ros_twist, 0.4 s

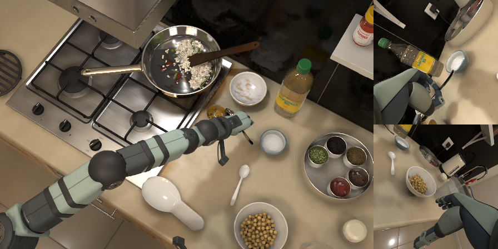R 561 34 129, 0 0 -100, 100 0 0, 81, tips 13 -10 103, 18 89 104, 3 90 105, -11 90 102. L 725 418 62, 18 18 -97, -94 -26 -23, 0, tips 15 -31 90, 16 -45 92, 5 -37 57, -9 -35 50. Camera 464 -82 1388, 7 38 -92, 98 -22 -2

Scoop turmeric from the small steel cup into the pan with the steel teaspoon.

right_twist: {linear: {x: 0.000, y: 0.000, z: 0.000}, angular: {x: 0.00, y: 0.00, z: 0.00}}
right_gripper: {position: 0.081}
right_thumb: {thumb_x: 0.000, thumb_y: 0.000, thumb_z: 0.000}
right_index: {index_x: 0.000, index_y: 0.000, index_z: 0.000}
right_middle: {middle_x: 0.000, middle_y: 0.000, middle_z: 0.000}
right_ring: {ring_x: 0.000, ring_y: 0.000, ring_z: 0.000}
left_twist: {linear: {x: 0.033, y: -0.018, z: 0.008}, angular: {x: -0.12, y: -0.17, z: 0.79}}
left_gripper: {position: 0.000}
left_thumb: {thumb_x: 0.000, thumb_y: 0.000, thumb_z: 0.000}
left_index: {index_x: 0.000, index_y: 0.000, index_z: 0.000}
left_middle: {middle_x: 0.000, middle_y: 0.000, middle_z: 0.000}
left_ring: {ring_x: 0.000, ring_y: 0.000, ring_z: 0.000}
